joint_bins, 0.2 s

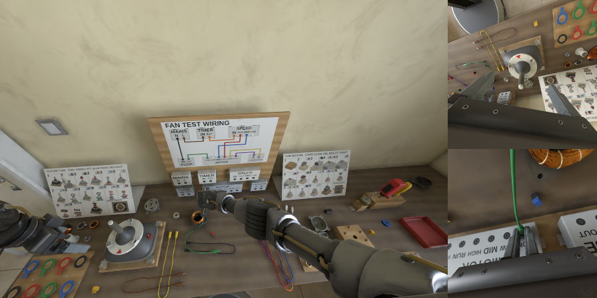R joints 45 -14 -83 29 -8 -44 88, 626 53 65, 61 0 -79, -1 100 -1, 11. L joints 111 89 -115 138 -76 -7 109, 319 448 354, 18 -10 -98, 48 88 0, 110. Torso joints 922. Base. Camera 125 -7 865, 75 -6 -66, -7 -100 0

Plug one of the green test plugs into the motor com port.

128 126 129 124 129 130 127 0 128 128 128 127 128 128 127 255 128 128 128 128
